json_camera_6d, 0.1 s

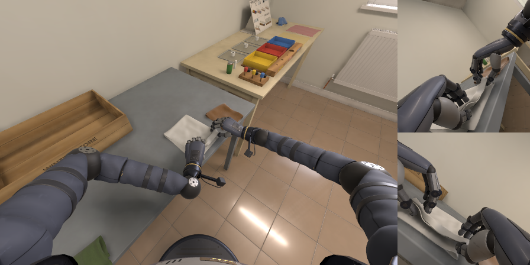R 77 -3 752, -62 20 76, -62 -71 -32, 13, tips 15 33 124, 21 61 125, 4 61 125, -13 60 122, -28 62 109. L 9 66 694, 7 -5 100, -8 100 5, 11, tips 15 -34 124, 21 -61 125, 4 -60 125, -12 -59 122, -28 -60 109. Base. Head 0 50. Camera 604, 0 -64 -77
{"right": {"position": [0.077, -0.003, 0.752], "rotation": [-0.481, 0.671, -0.565, -0.623, -0.715, -0.319], "gripper": 0.013, "thumb": [0.015, 0.033, 0.124], "index": [0.021, 0.061, 0.125], "middle": [0.004, 0.061, 0.125], "ring": [-0.013, 0.060, 0.122], "little": [-0.028, 0.062, 0.109]}, "left": {"position": [0.009, 0.066, 0.694], "rotation": [0.994, 0.085, -0.070, -0.082, 0.995, 0.053], "gripper": 0.011, "thumb": [0.015, -0.034, 0.124], "index": [0.021, -0.061, 0.125], "middle": [0.004, -0.060, 0.125], "ring": [-0.012, -0.059, 0.122], "little": [-0.028, -0.060, 0.109]}, "base": [0.000, 0.000, 0.000], "head": [0.001, 0.873]}

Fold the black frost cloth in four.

{"right": {"position": [0.077, -0.004, 0.749], "rotation": [-0.481, 0.670, -0.566, -0.631, -0.712, -0.307], "gripper": 0.021, "thumb": [0.015, 0.028, 0.124], "index": [0.021, 0.066, 0.125], "middle": [0.004, 0.066, 0.125], "ring": [-0.013, 0.067, 0.122], "little": [-0.028, 0.068, 0.109]}, "left": {"position": [0.009, 0.065, 0.692], "rotation": [0.995, 0.077, -0.066, -0.075, 0.997, 0.035], "gripper": 0.020, "thumb": [0.015, -0.028, 0.124], "index": [0.021, -0.066, 0.125], "middle": [0.004, -0.065, 0.125], "ring": [-0.012, -0.065, 0.122], "little": [-0.028, -0.067, 0.109]}, "base": [0.000, 0.000, 0.000], "head": [0.001, 0.873]}
